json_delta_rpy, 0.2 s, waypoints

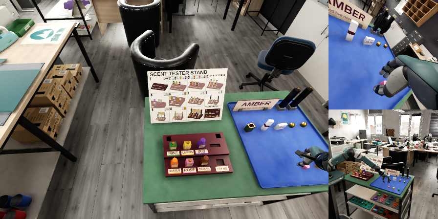R 589 459 69, 0 0 -100, 77 64 0, 34, tips 15 22 124, 21 71 125, 4 71 125. Base. Head 87 53. Camera -56 248 776, 3 61 -80, 100 -5 0

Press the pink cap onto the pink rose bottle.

{"arm": {"position": {"x": 40.6, "y": -10.5, "z": -7.3}, "rotation": {"roll": 0.0, "pitch": 0.0, "yaw": -2.9}, "thumb": {"thumb_x": 0.2, "thumb_y": -0.3, "thumb_z": 0.0}, "index": {"index_x": 0.0, "index_y": -0.1, "index_z": 0.0}, "middle": {"middle_x": 0.0, "middle_y": -0.2, "middle_z": -0.1}}}
